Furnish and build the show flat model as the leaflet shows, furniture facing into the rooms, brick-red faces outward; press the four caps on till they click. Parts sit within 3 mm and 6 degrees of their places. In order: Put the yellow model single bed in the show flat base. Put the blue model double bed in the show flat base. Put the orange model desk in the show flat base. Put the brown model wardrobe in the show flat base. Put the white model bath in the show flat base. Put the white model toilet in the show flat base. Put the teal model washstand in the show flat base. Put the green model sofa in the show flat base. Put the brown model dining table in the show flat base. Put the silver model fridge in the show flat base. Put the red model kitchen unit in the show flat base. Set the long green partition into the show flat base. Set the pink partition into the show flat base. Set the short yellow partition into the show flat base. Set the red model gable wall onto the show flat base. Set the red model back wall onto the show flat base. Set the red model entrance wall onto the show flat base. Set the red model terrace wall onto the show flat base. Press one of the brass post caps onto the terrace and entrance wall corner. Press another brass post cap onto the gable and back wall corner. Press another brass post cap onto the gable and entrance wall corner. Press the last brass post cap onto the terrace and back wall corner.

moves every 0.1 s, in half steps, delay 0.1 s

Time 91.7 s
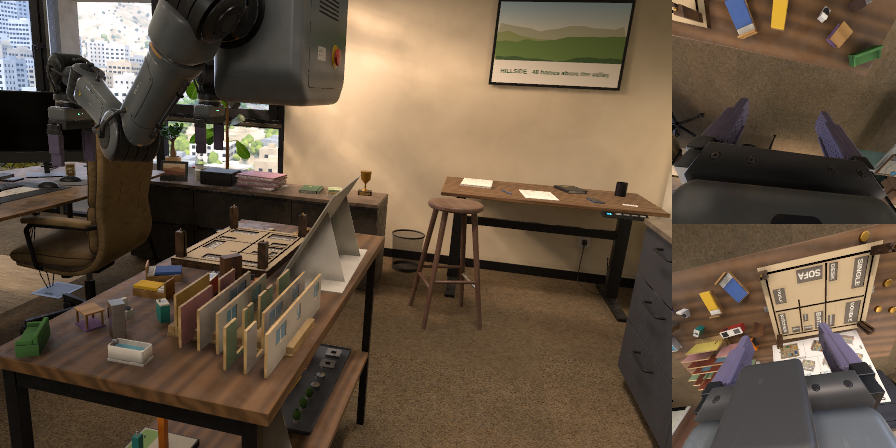C513 R408544637500600500525500597094e461425656 L343546566500600500475500403094e402522504

hold
L497498501499502502500
L489492502499508509500
L475480506499518521500
L464466513498532534500
L455450523494548546500
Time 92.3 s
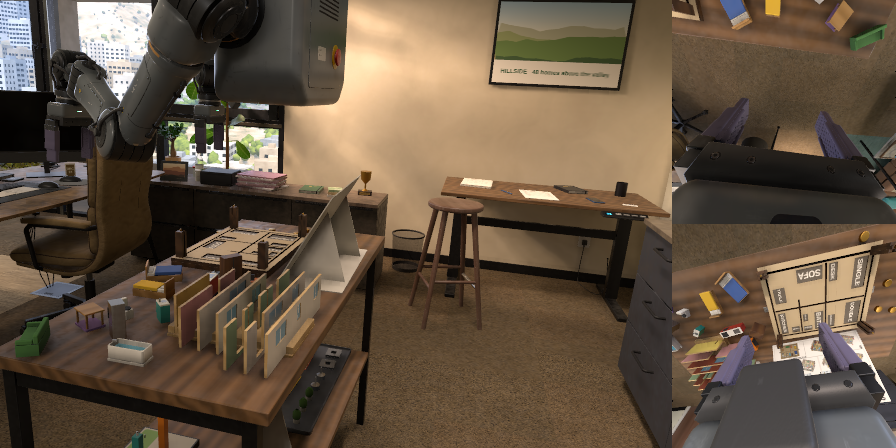C513 R408544637500600500525500597094e461425656 L339543567489599500466496406094e400521504

L454434535491562556500
L462422549486574564500
L480418565478586569500
L507424578471598572500
L544442584462608571500
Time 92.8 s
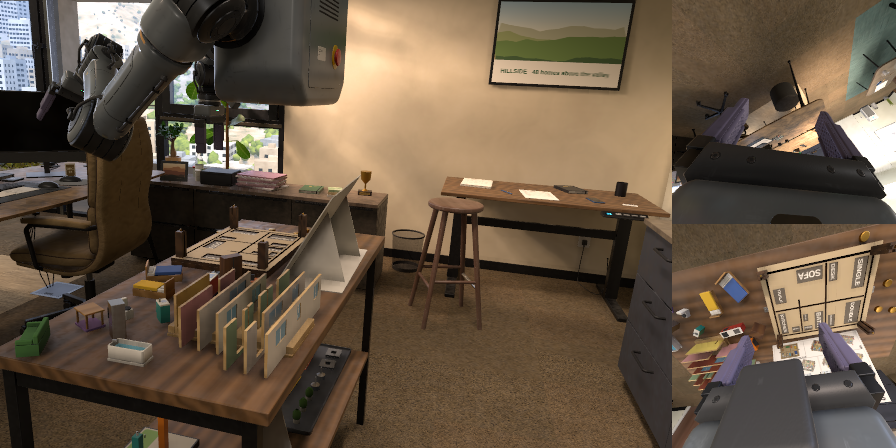C513 R408544637500600500525500597094e461425656 L331523580439578513428451451094e392518496

L584472581453616570500
L618514568444620566500e455472443
L645562540435622558500e454466442
L658606498429622550500e460468439
L661640448425618540500e467470436
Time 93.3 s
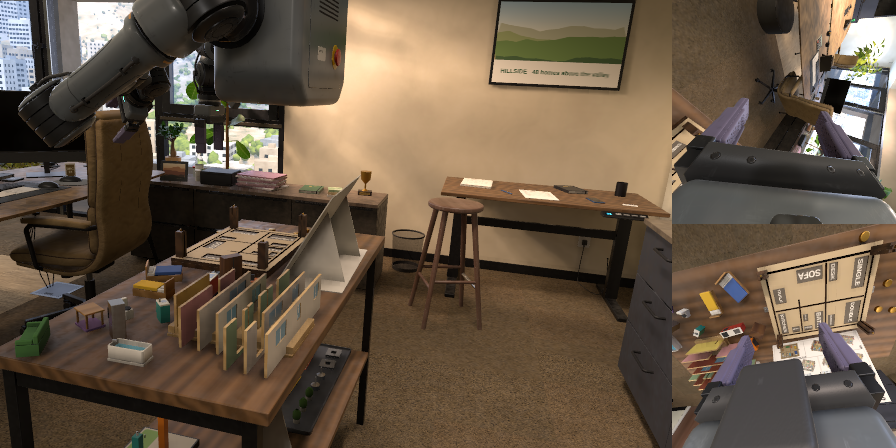C513 R408544637500600500525500597094e461425656 L360527597438555556477419554094e380511482

L652662395421612531500e472470435
L636664349419606520500e476468437
L616650313420596511500e478466441
L594626295425584502500e481466448
L575598292431570497500e483470452
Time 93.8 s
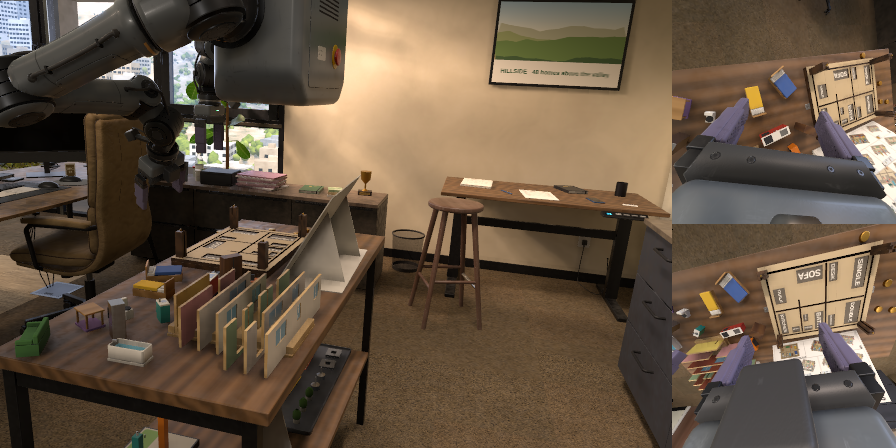C513 R408544637500600500525500597094e461425656 L397568560480587545565477573094e372502465

L556568303440558493500e490470460
L542542328449548491500
L528524362459536490500
L520512404471524494500
L510504447483512497500
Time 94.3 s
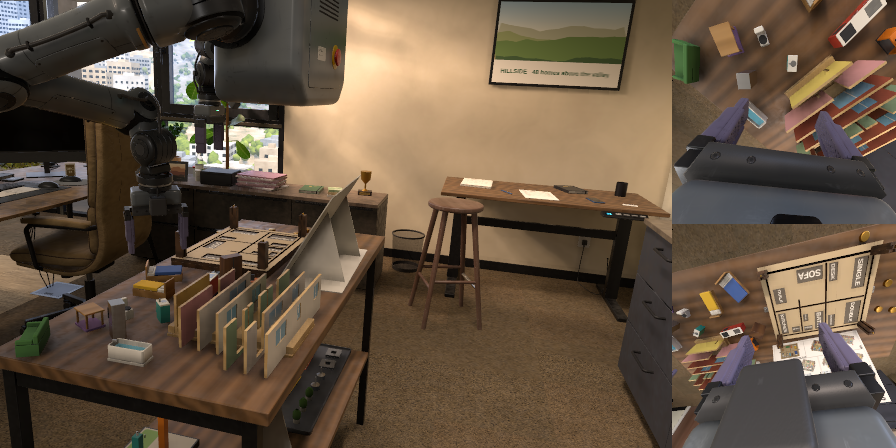C513 R408544637500600500525500597094e461425656 L410582513499600505592499540094e370495453

L503502481492504497500
hold
hold
L501500503
hold
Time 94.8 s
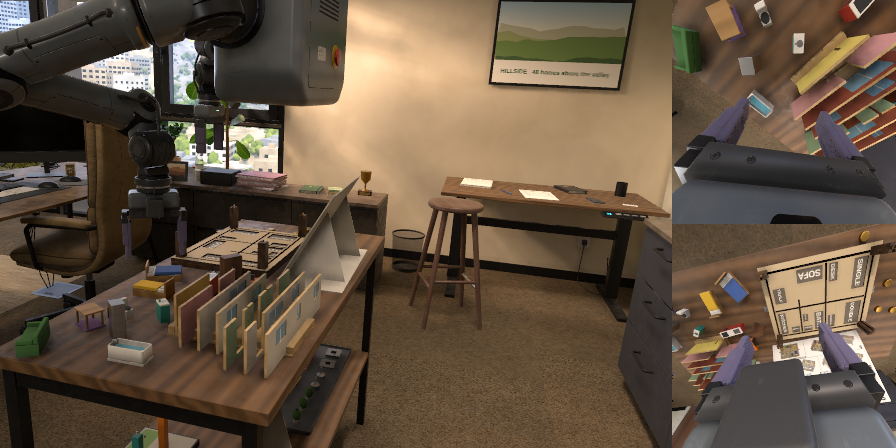C513 R408544637500600500525500597094e461425656 L411582509500600500593500537094e370495452

hold
R500496500 L500494500e498490503
R500482500e500482500 L500482500e498476503
R500466500e500466500 L499466502e499464502
R500456500e500458500 L499456502e500458500
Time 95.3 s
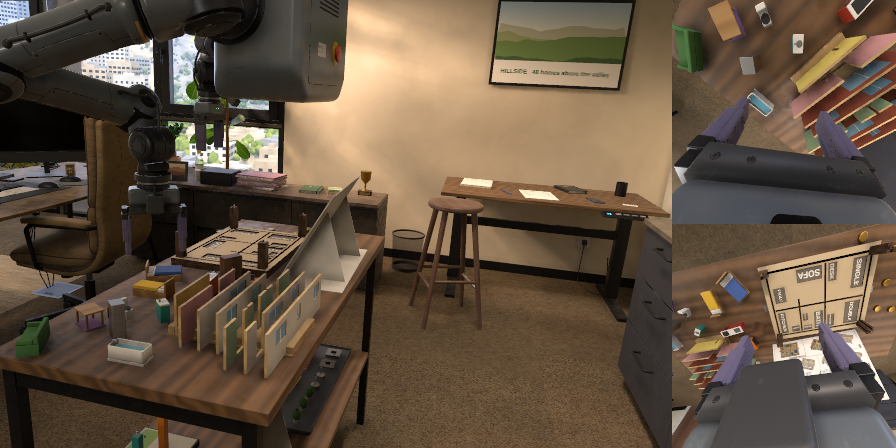C513 R408541637500600500525500597094e461423656 L411579509500600500593500537094e369492452

R500456500e500458500 L500456500e500458500
R500464500e497462501 L501466498e501464498
R500480500e497478501 L500480500e501478498
L500494500e500494500
hold
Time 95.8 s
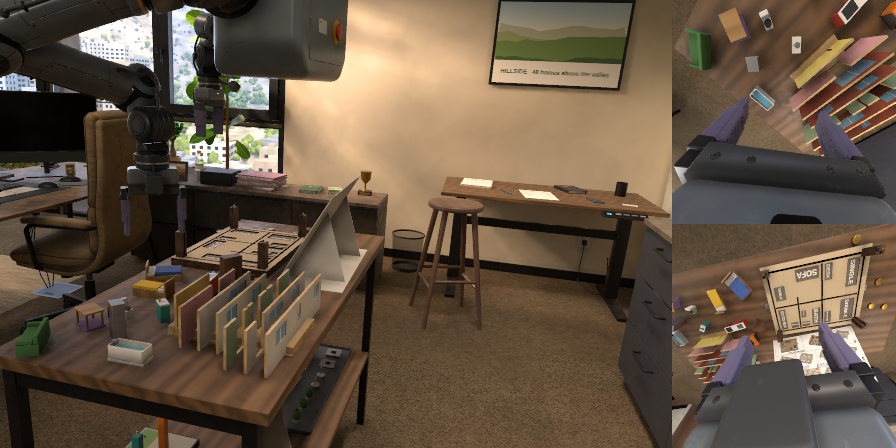C513 R408532637500600500525500597094e461413656 L411571509500600500593500537094e370483452

hold
hold
hold
B500500499
B500500495
B501501490
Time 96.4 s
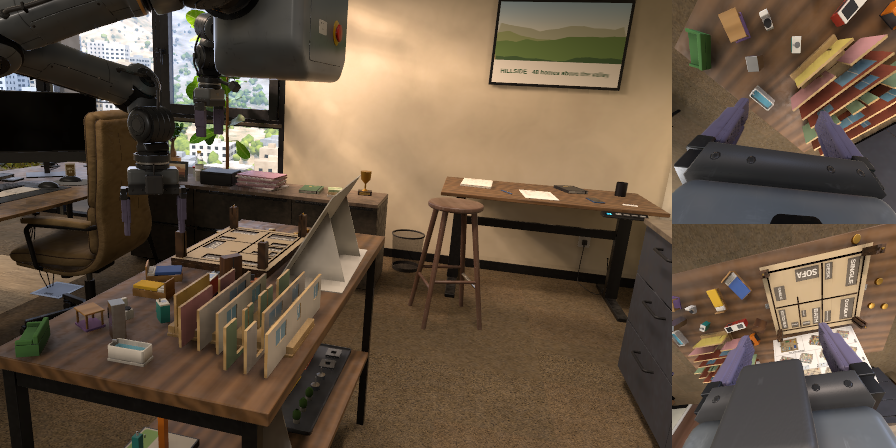C513 R409532637500600500525500597094e461413656 L411571509500600500593500537094e369483452

B501501484
B501502479
B502502475
B502502470
B502503465
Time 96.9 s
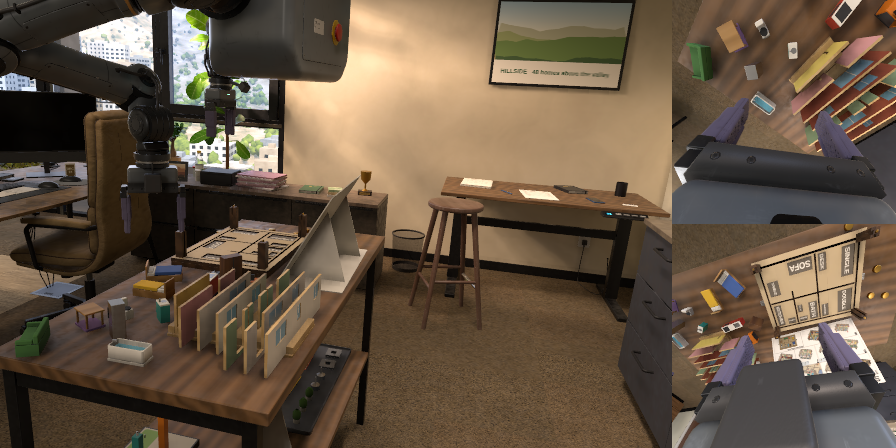C513 R417532641500600500532500595094e469413656 L409571513500600500595500530094e364483459

B502503460
B503503456
B503504452
B504504448
B504504444
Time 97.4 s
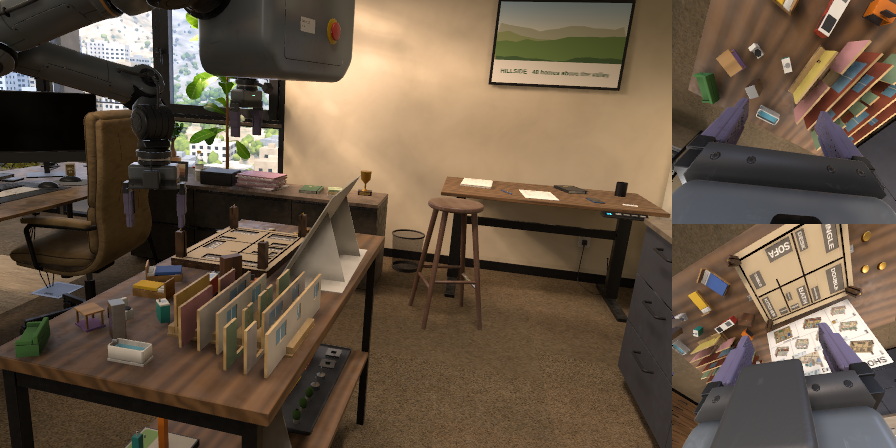C513 R435532648500600500548500588094e489413654 L407571523500600500599500513094e354483475

B504504440
B504505436
B504505433
B505505430
B505505427
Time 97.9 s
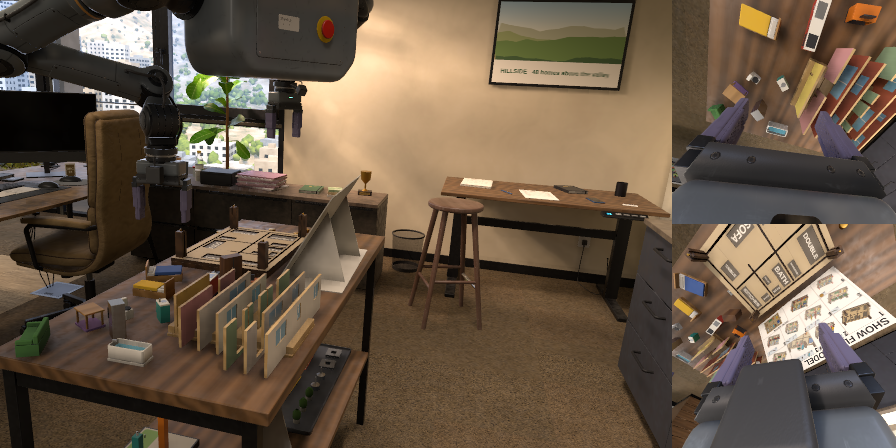C513 R464532651500600500567500574094e517413645 L406571537500600500599500489094e344483503

B505506425
B505506423
B505506421
B505506419
B506506417
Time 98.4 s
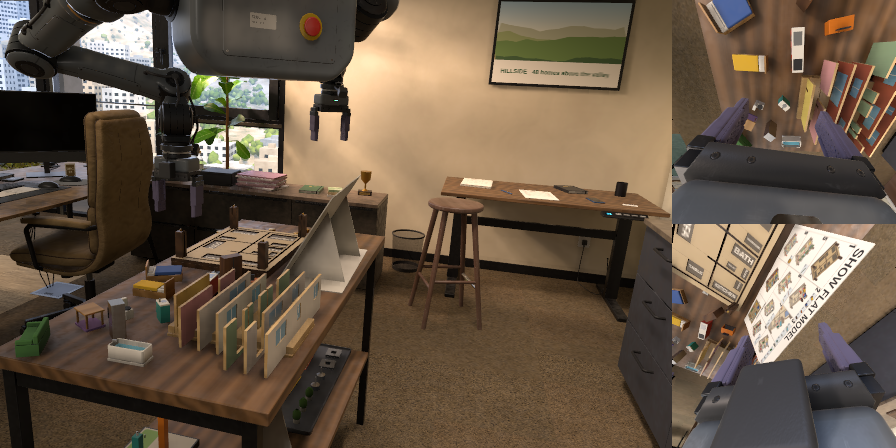C513 R499532646500600500586500551094e547413624 L410571554500600500592500461094e341483539

B506506416
B506506415
B506506415
B506506415
B505506415
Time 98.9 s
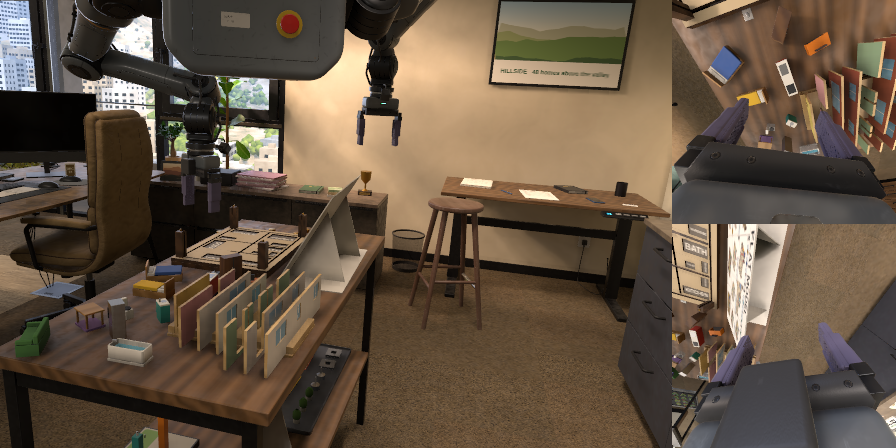C513 R534532629500600500598500521094e573413593 L420571570500600500574500433094e349483578

B505506415
B506506416
B506506417
B505506418
B505506420
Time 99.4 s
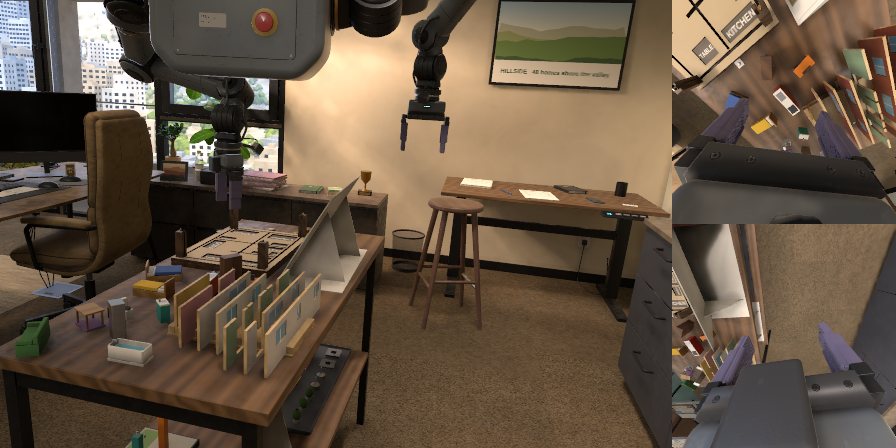C513 R561532602500600500599500489094e587413555 L435570582500600500549500413094e370483612

B505506421
B505506424
B505506426
B505505429
B505505432
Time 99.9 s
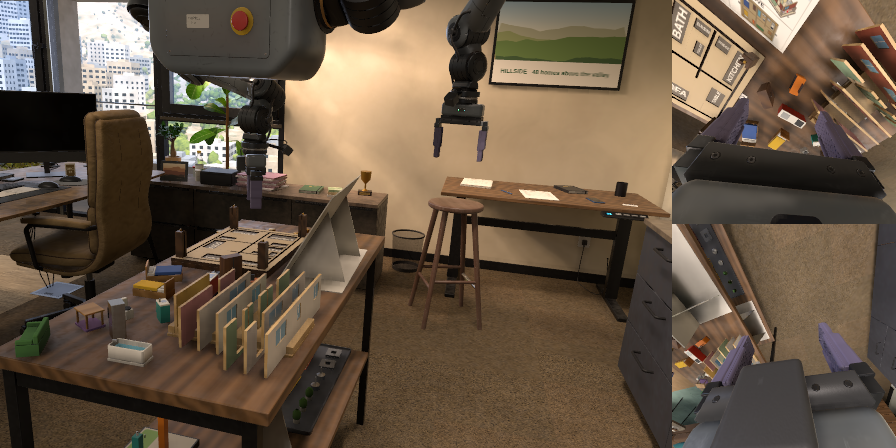C513 R577532570500600500592500460094e588413518 L450571588500600500522500402094e398483636

B504505435
B504505438
B504504442
B504504446
B503504451
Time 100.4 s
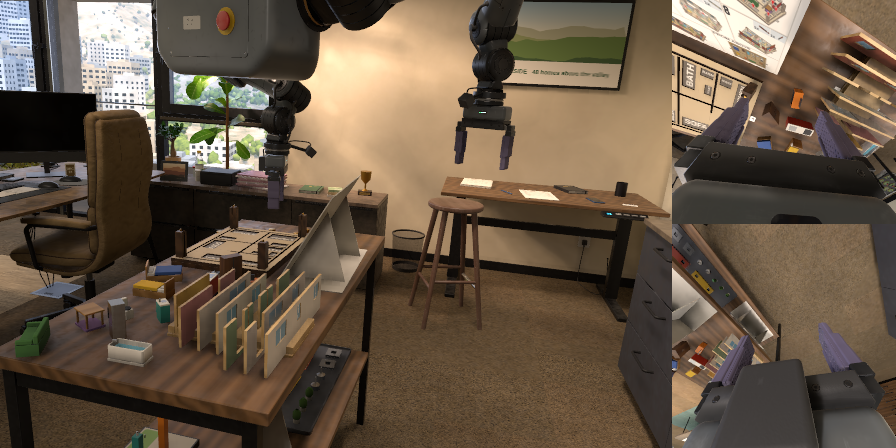C513 R583532542500600500580500439094e581413488 L464571590500600500498500400094e426483649

B503503455
B503503459
B502503463
B502502468
B502502473
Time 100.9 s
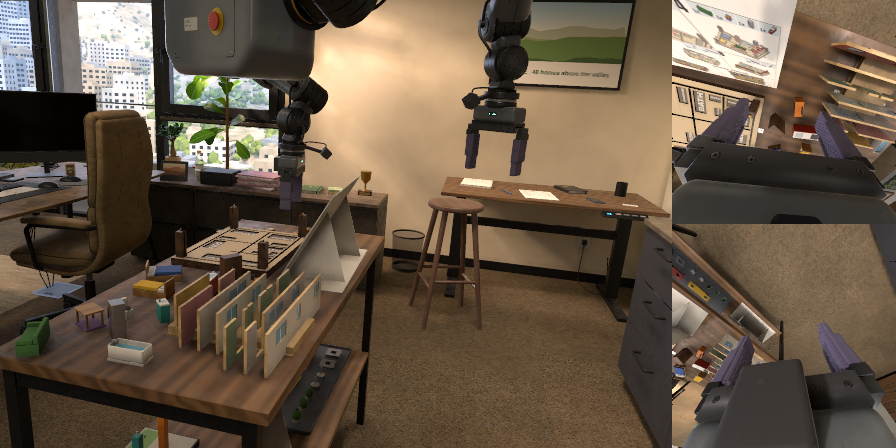C513 R583532523500600500569500428094e572413469 L474571589500600500482500402094e446483654

B501502478
B500501483
B500500488
B500500492
hold
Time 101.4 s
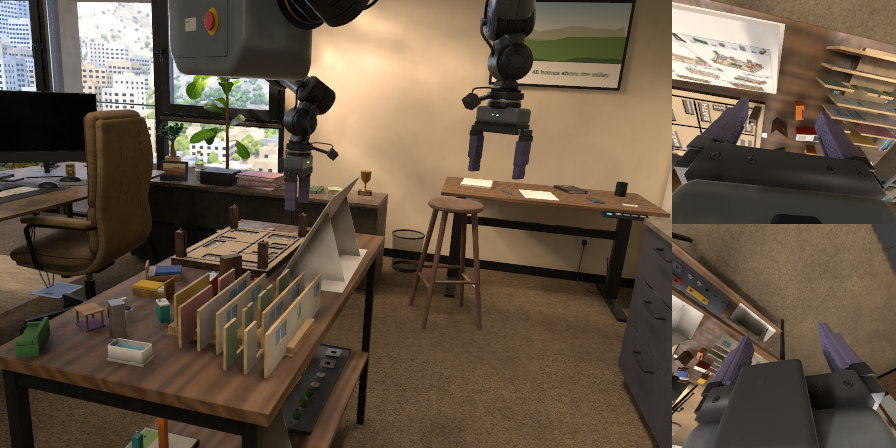C513 R583532515500600500564500423094e567413461 L478571588500600500475500403094e456483655

hold
hold
hold
L486504508500500500472e493492507
L467510515e476492516
L445518527e445500527
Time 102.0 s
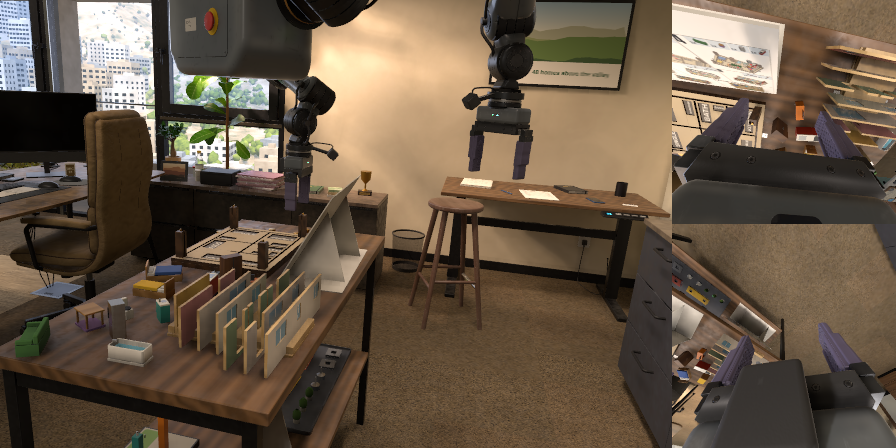C513 R583532514500600500563500423094e566413460 L477571589500600500475500403094e456482655

L428524535e416504532
L414528543e390504535
L407530546e371498532
L404532543500498500500e356490525
L404532543e347478514
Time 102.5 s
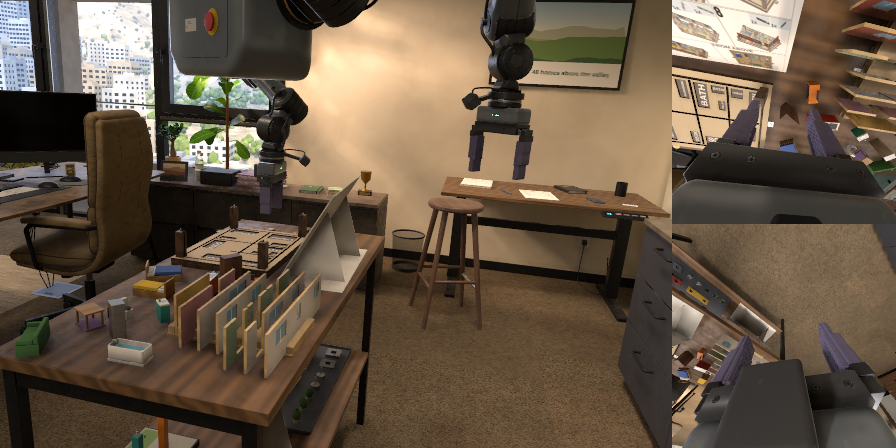C513 R582532514500600500563500423094e566413460 L456578598500600500475500403066e431482664

L406532545e340468503
L405532537e331470483
L404534517e352476468
L404536494498500499500e390480464
L416536464e426498467
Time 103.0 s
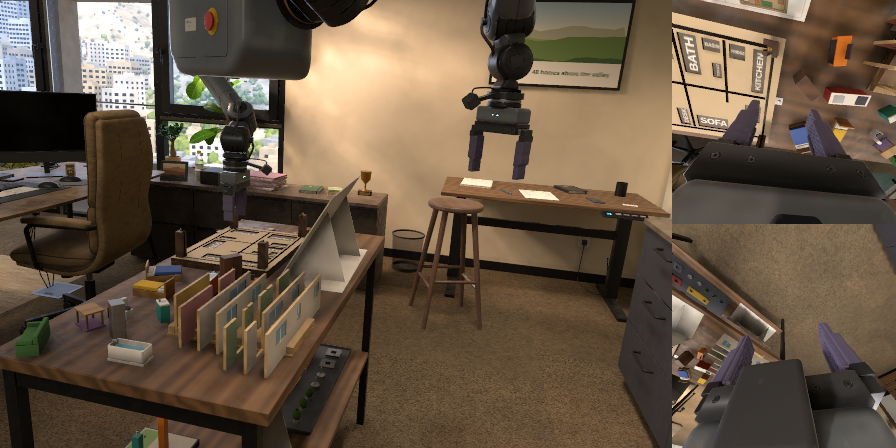C513 R582532514500600500563500423094e566413460 L430587608499600500476500403066e390476661

L426534437501500498500e454524468
L434534421e476544471
L437532416e486556470
L441530413499498497500e496568465
L440530412
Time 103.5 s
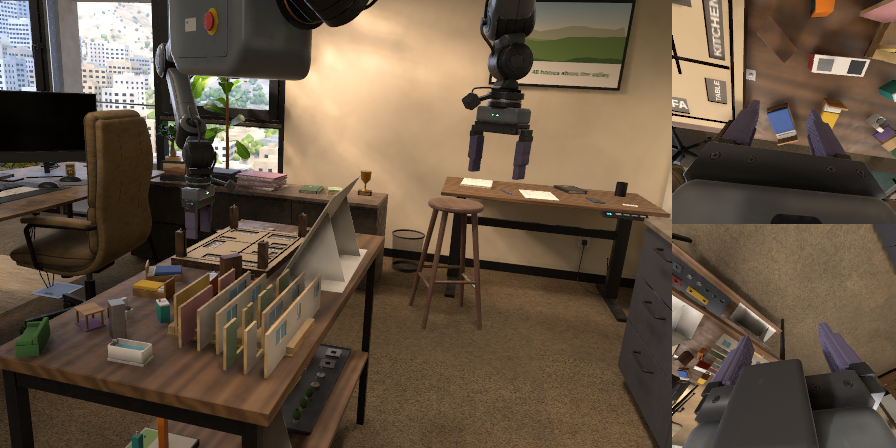C513 R582532514500600500563500423094e566413460 L409596591499600500476500403066e378483653

L442532416
L444534420
L453542432
L467550451
L483546475
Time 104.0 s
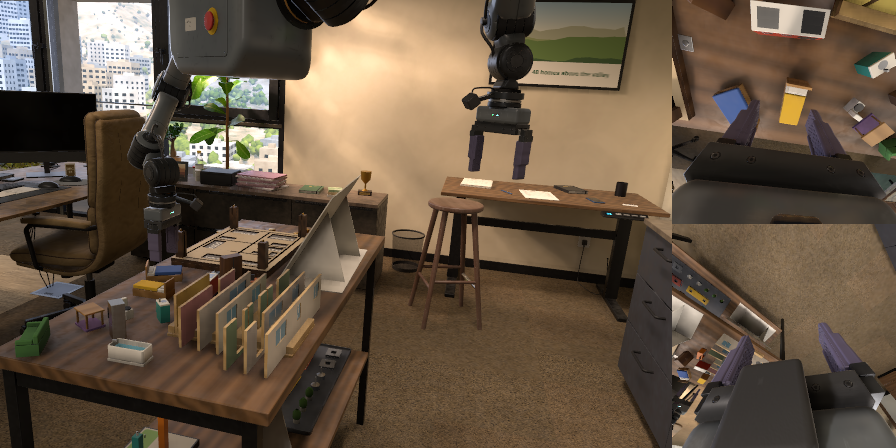C513 R582532514500600500563500423094e566413460 L393606569500600500477500403066e380504640

L494534491
L498518499
hold
L502500501
hold
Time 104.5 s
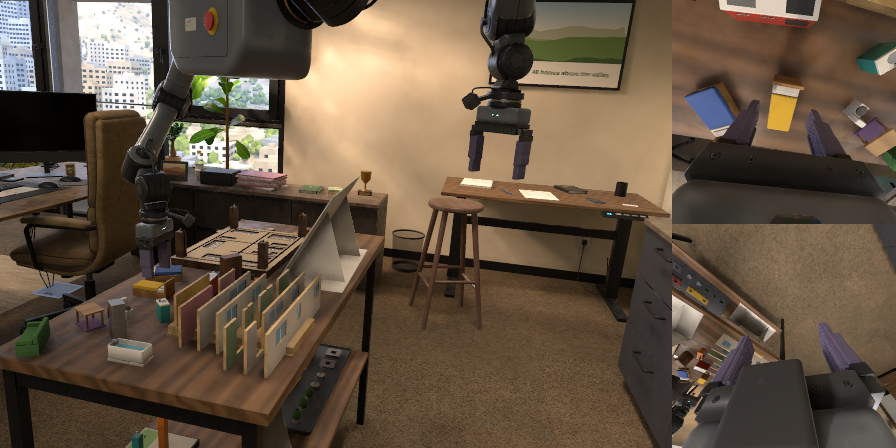C513 R582532514500600500563500423094e566413460 L391614565500600500477500403066e381509636

hold
hold
L493512503
L485528505
L486542503499500502500
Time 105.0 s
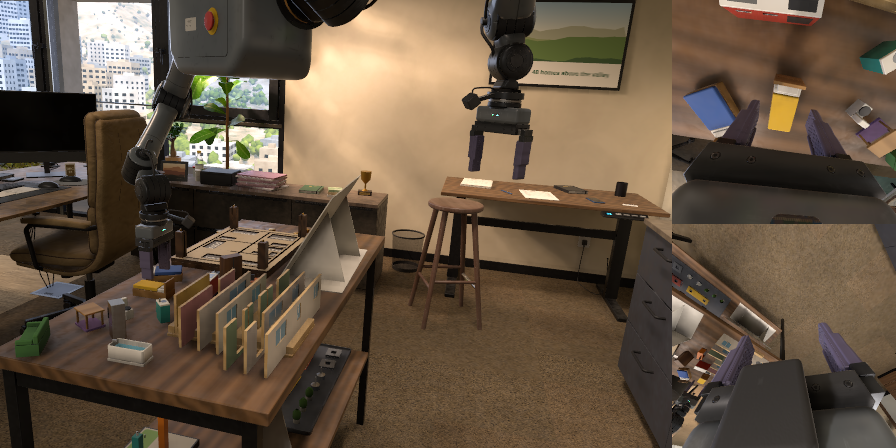C513 R582532514500600500563500423094e566413460 L390616566500600500477500403066e381509636

L492550502
L497546501
L498536499
L500520500
hold
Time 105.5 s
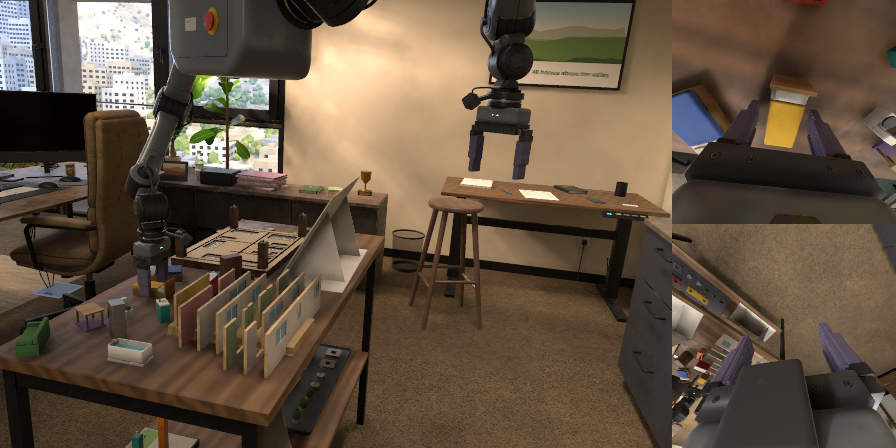C513 R582532514500600500563500423094e566413460 L388627567500600500477500403066e383513632

hold
L499500502500500500460
L500500500500500500460
L500500500500500500460
hold
L500500500500500500460
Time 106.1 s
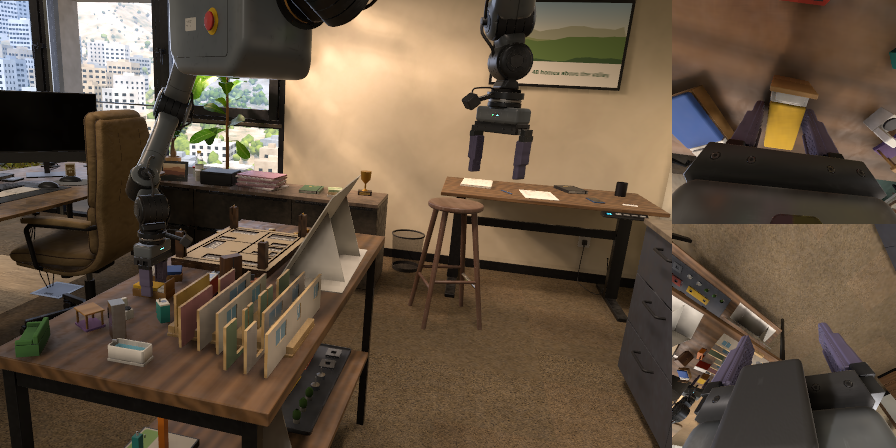C513 R582532514500600500563500423094e566413460 L388627566500600500477500403046e383513632

L500500500500500500490
L500498500500502500490
L500484500500502500490
L500470500
L499464502
L500466500
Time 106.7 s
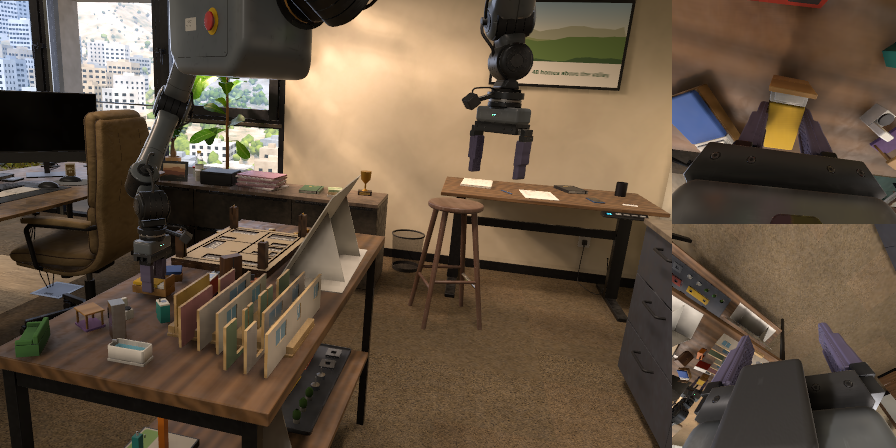C513 R582532514500600500563500423094e566413460 L388624566500600500476499403043e383512633

L500478500
hold
hold
hold
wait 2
L499484502500498500500
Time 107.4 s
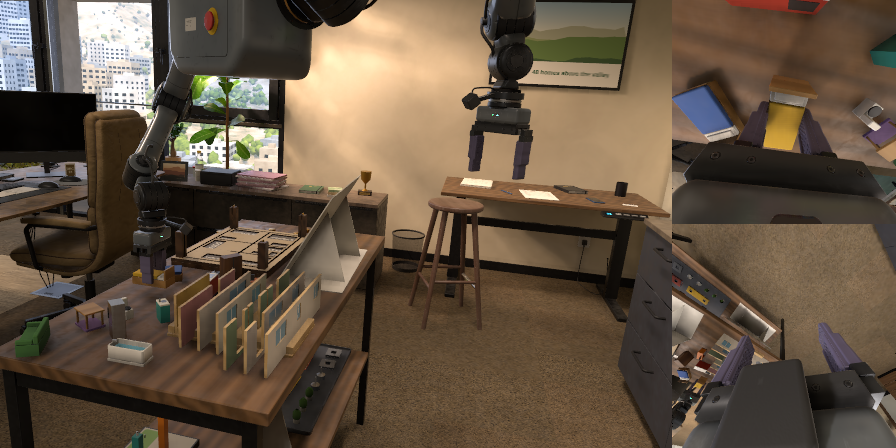C513 R582532514500600500563500423094e566413460 L388619567500600500476500403043e382510635

L500466504500496500500
L504448517500488500500
L509438531500480500500e465448525
L514450556502466501500e461432532
L517468574500454500500e471424538
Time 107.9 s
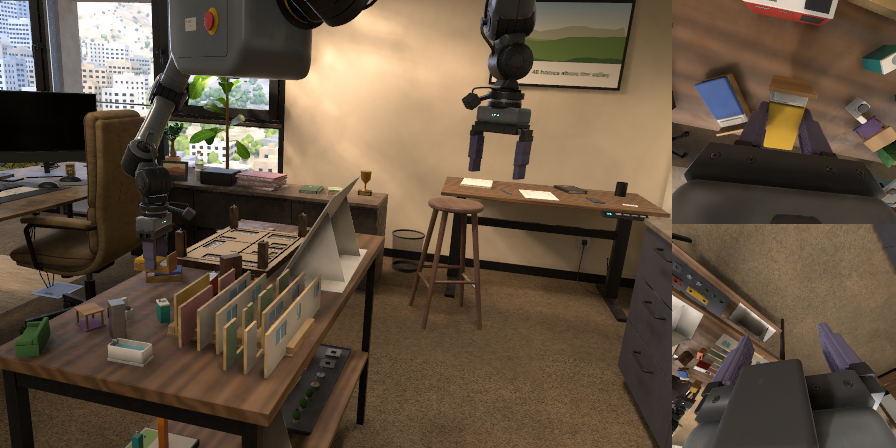C513 R583532514500600500563500423094e566413460 L390609570499600499485499401043e377502639

L523480583501446498500
L521488587500444500500
L521490587500444500500
L522490589500442500500
L523490588500442500500
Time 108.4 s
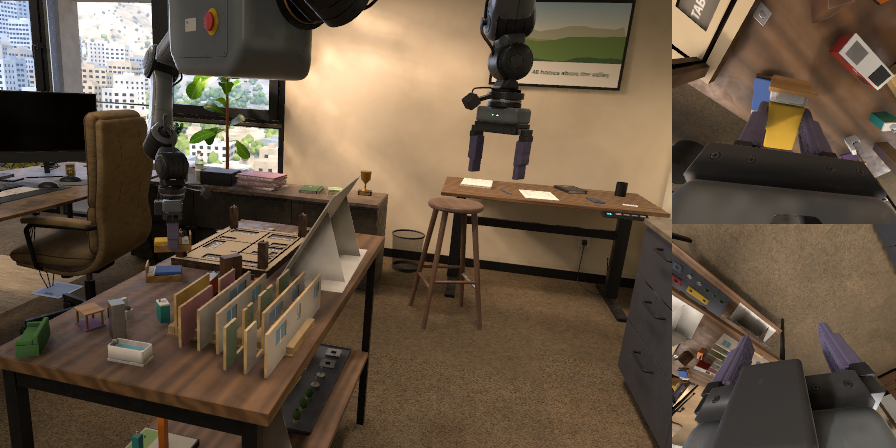C513 R582532514500600500563500423094e566413460 L395603593500600500534500406043e371482649

L523492588500442500500
L523492588500442500500
L522490589500442500500
L522490589500444500500
L521492587500444500500
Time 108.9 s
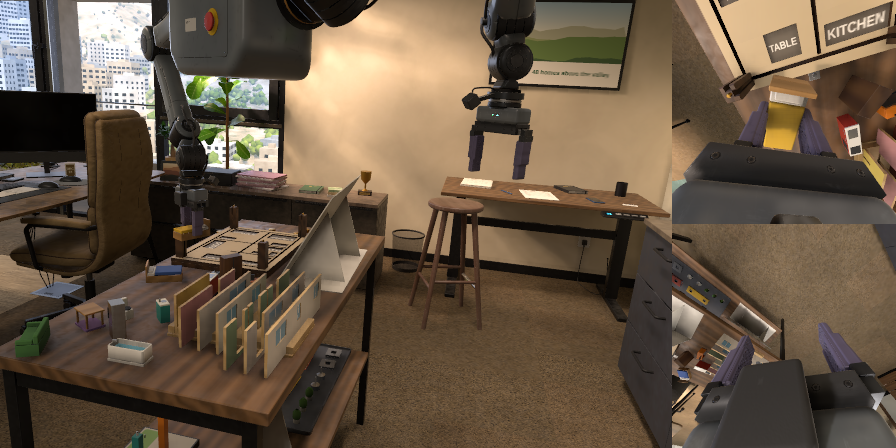C513 R582532514500600500563500423094e566413460 L401600617500600500579500438043e369468652

L523492588500442500500
L523490588500442500500
L522490589500442500500
L522490589500442500500
L523490588500444500500
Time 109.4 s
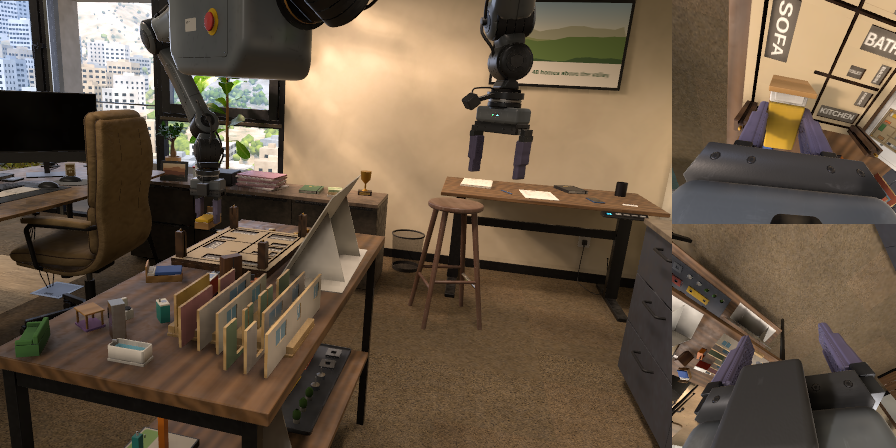C513 R582532514500600500563500423094e566413460 L406598639500600500598500482043e369463653

L523490588502444501500
L523492588502442501500
L523492588500442500500
L523490588500444500500
L522490589500444500500
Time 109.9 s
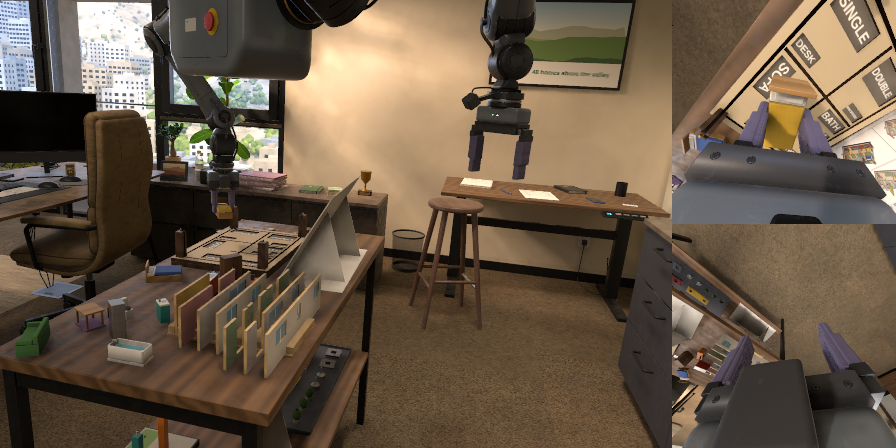C513 R582532514500600500563500423094e566413460 L413596666500600500591500542043e372464655

L522490589500442500500
L521490587500442500500
L523490588502444501500e535520515
L522492585502446501500e540522516
L520496577500452500500e539524513
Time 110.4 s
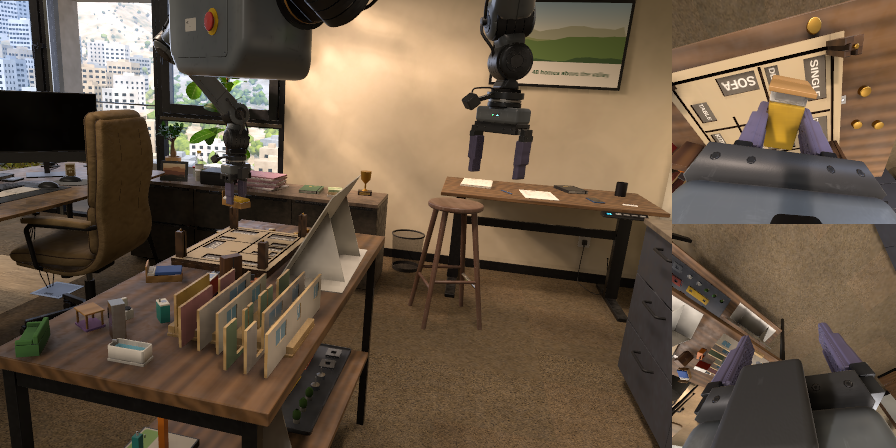C513 R582532514500600500563500423094e566413460 L418593690500600500556500583043e379469658

L514506563500460500500e539528510
L512526545502470501500e541534510
L507550526502482501500
L504564509
L499566502
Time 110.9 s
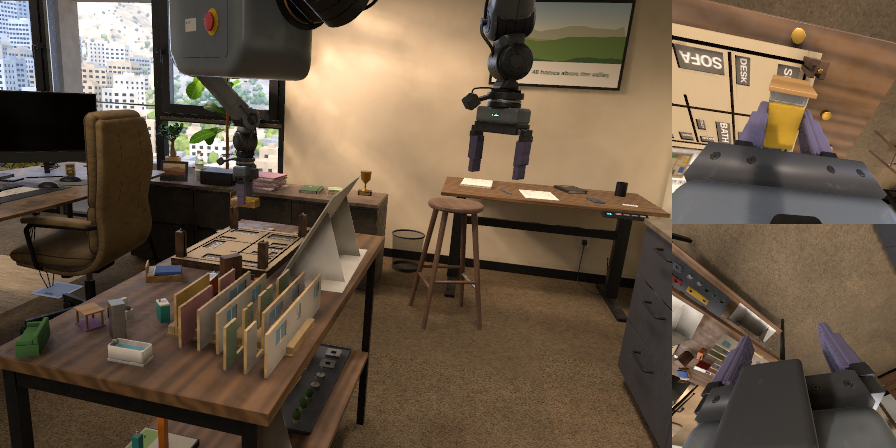C513 R582532514500600500563500423094e566413460 L423598705500600500525500597043e390478661

L500566500
L500564500
L500552500500500500500
L499534502
L499518502
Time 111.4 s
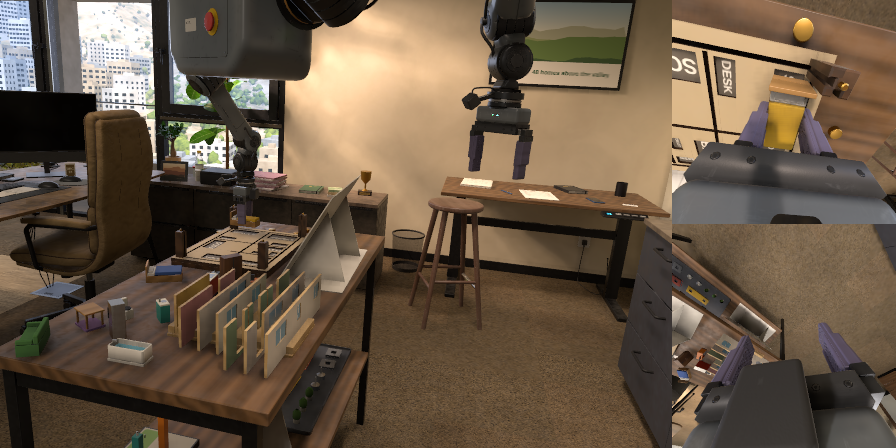C513 R582532514500600500563500423094e566413460 L423616705500600500525500597043e401491659

hold
L500502500
hold
hold
L500498500
hold
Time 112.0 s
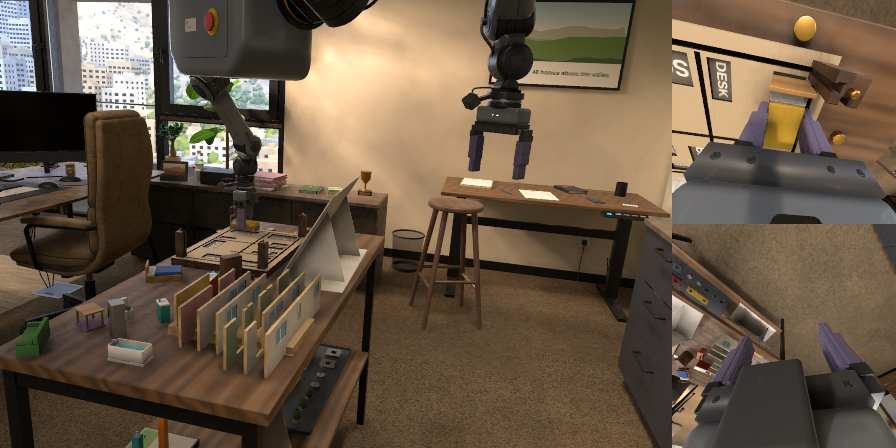C513 R582532514500600500563500423094e566413460 L423618705500600500525500597043e403493658

hold
L500506500
L498510499
L498512499
L499512502
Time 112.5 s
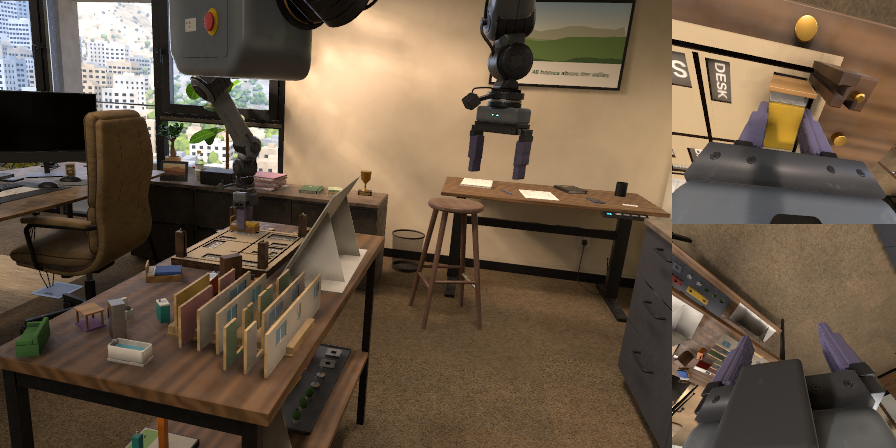C513 R582532514500600500563500423094e566413460 L422620705500600500525500597043e404494658

L500512500
L501510498
L500506500
hold
hold
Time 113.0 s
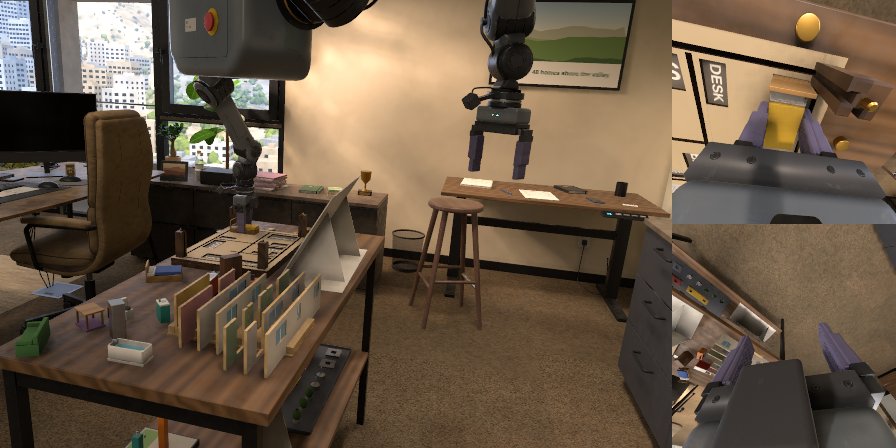C513 R582532514500600500563500423094e566413460 L422622705500600500525500597043e407497656

L500500500
hold
hold
L500500500500500500514
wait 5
L500490500
